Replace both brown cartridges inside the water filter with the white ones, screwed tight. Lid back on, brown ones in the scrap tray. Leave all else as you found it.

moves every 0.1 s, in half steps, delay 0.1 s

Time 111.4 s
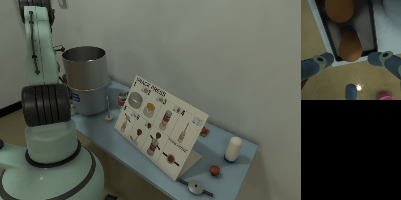C535 R359632511499600497516497401055t500464647i531518647m469518647e399537440

R505390496500516500500t500499500i501501500
R514390492499516498500
R525394490499516498500
R543402481499518498500
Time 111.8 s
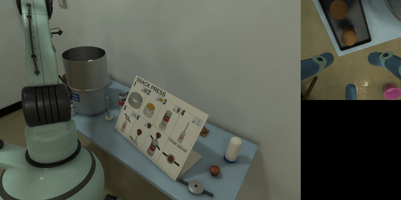C535 R361607510499600498505498400056t500464647i531518647m469518647e402529434

R559416472499518498500
R576434465500518500500
R587454459500518500500m499501500
R596474455499518498500
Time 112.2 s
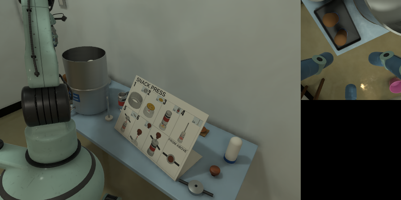C535 R375591504499600498491498400057t500464647i532518647m469518647e412516424

R602488453500520497500
R602500453500520497500
R602506453499520498500
R603510452499522498500
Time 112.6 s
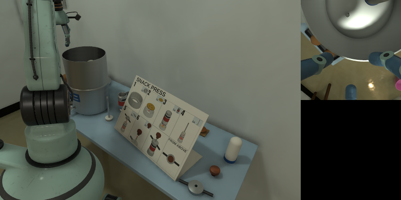C535 R397589494500600499476499403057t500464647i532518647m468519647e423507411

R601510451500522497500t500499500
R599510453500522497500
R602510453500522497500
R602510453499522498500
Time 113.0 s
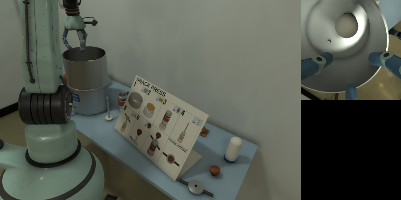C535 R419591483500600500460500408058t500463647i532518647m468519647e429502399

R602508453499522498500
R602508453500522497500
R602508453500522497500i501501500m499500500
R602510453500524497500
